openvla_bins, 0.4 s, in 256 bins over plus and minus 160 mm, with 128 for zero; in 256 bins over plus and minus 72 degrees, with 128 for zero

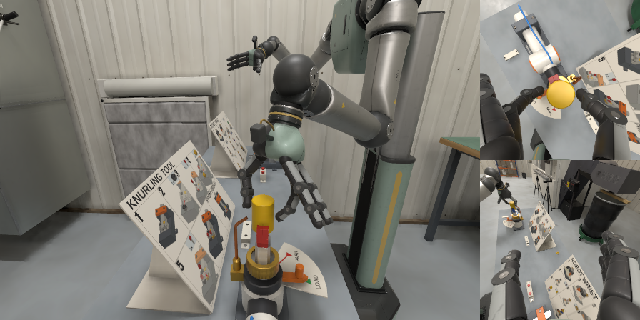R 18 -420 1036, -50 63 -59, -87 -34 37, 126, tips 0 -75 145, 23 74 147, 0 74 147, -23 74 147. L 43 82 409, -23 97 2, -78 -20 59, 51, tips 0 35 145, 23 -103 129, 0 -33 146, -23 -102 129. Base. Camera 475, -3 -94 -35

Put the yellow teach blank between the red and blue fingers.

128 128 128 128 128 128 255 128 128 128 128 128 128 128 128 128 128 128 128 135 90 124 127 128 129 103 128 128 128 128 128 128 128 128 128 128 128 128 128 128 128
